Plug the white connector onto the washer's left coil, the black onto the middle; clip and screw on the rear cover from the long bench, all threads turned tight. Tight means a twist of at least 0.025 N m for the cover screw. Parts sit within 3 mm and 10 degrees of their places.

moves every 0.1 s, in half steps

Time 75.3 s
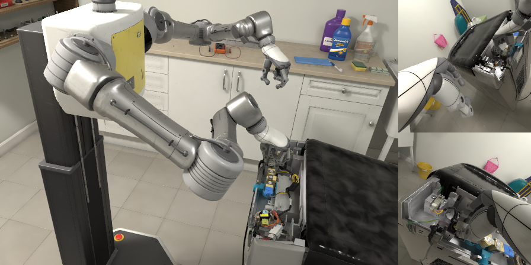C532 R570662474508599514596497471015t515531635i528562636m509563637r489547560e510612391 L575623540500600500429500570016t516472622i517427624m507453580r489456571e506600625

Rt507548477e453602530
Rt507549477i489481492e457588533
Rt507550477m497474486
Rt507549477i492478491e491518511
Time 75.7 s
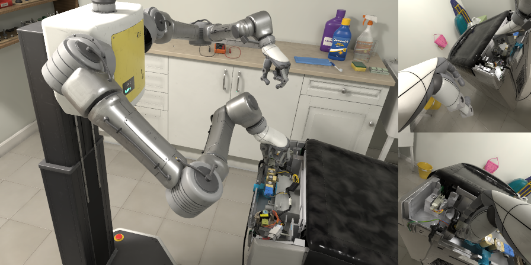C532 R569662474508599514596497471015t515531635i519563636m507562637r489547560e502628395 L575623540500600500429500570016t516472622i517427624m507453580r489456571e506600625

R499498498t506546479m498476487
Rt505539485i504479492m500480490
Rt505537486i501480492m499480490
R496500498500498500500t505538486
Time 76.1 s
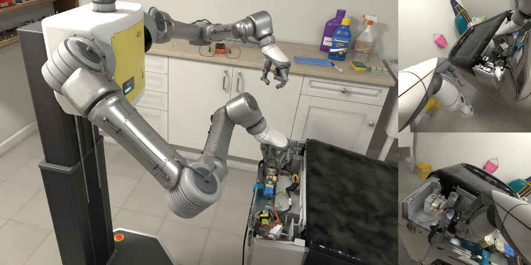C532 R570662474508599513596496471016t515530636i525562637m501562637r489547560e502629396 L575623540500600500429500570016t516472622i517427624m507453580r489456571e506600625

R498502497500494497500t505539485m504481490
R498506494503490493500t505539485
R500508493503488490500t505539485
R500506493503490493500t505539485
